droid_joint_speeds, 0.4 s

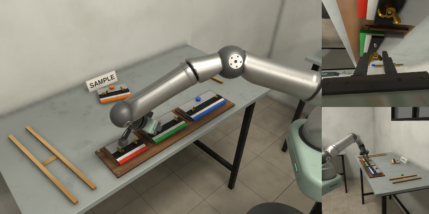R joints -1 67 34 56 -58 104 -31, 637 40 73, -31 -64 -71, 90 -44 0, 30. Torso joints 534. Camera 480 813 768, 13 -78 -61, -99 -17 0

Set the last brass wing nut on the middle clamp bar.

[-0.01, 0.02, -0.01, -0.02, 0.00, 0.00, -0.01, 0.79, 0.000]
